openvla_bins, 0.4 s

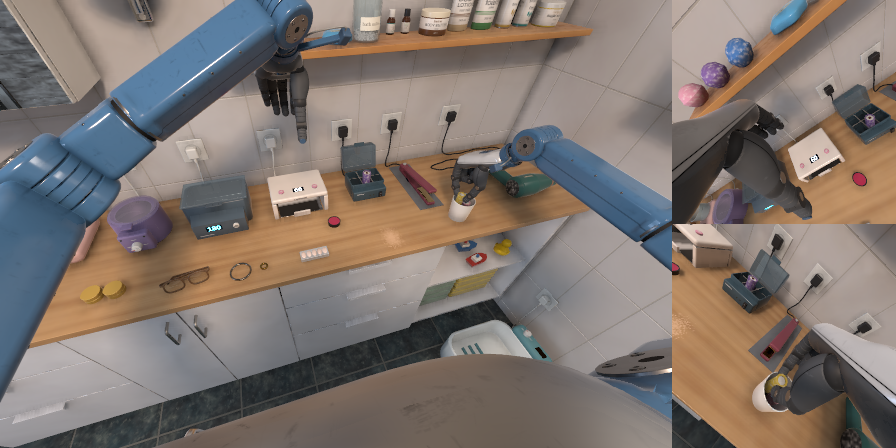R 430 -103 921, 1 70 71, -44 -64 63, 9, tips 22 45 176, 23 85 177, 9 64 89, -15 60 80, -31 59 73. L -105 -269 708, 0 70 71, 28 68 -67, 136, tips 22 15 175, 30 -149 177, 6 -149 178, -18 -150 173, -40 -147 146. Camera 692, 0 -70 -72

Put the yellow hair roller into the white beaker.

128 129 130 128 128 128 18 127 119 130 128 135 130 128 128 128 128 127 128 128 128 128 128 128 128 128 128 128 255 128 128 128 128 128 128 128 128 128 128 128 128 128 128 128
